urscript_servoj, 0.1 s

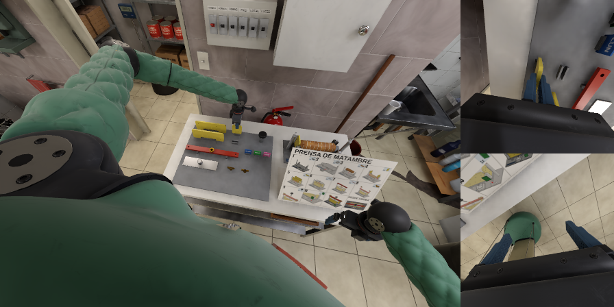R joints -5 55 -26 138 44 -97 52, 412 -304 162, 0 0 -100, 0 -100 0, 110. L joints 76 50 -109 95 76 -61 -22, 741 323 90, 0 0 -100, -95 -30 0, 7. Torso joints 930. Base. Head 29 57. Camera 123 33 855, 47 26 -85, 48 -88 0
servoj([-0.0931, 0.9651, -0.4516, 2.4073, 0.7735, -1.6946, 0.8991]) # right
rq_move(0) # right
servoj([1.3189, 0.8708, -1.9109, 1.6628, 1.3212, -1.0575, -0.3807]) # left
rq_move(239) # left
set_torso([0.930])
set_base([0.000, 0.000, 0.0000])
set_head([0.4986, 1.0009])

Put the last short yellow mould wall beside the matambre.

servoj([-0.0933, 0.9649, -0.4520, 2.4063, 0.7731, -1.6939, 0.8985]) # right
servoj([1.3581, 0.8612, -1.9111, 1.6623, 1.3554, -1.0847, -0.4143]) # left
rq_move(255) # left
set_base([0.000, 0.000, -0.0001])
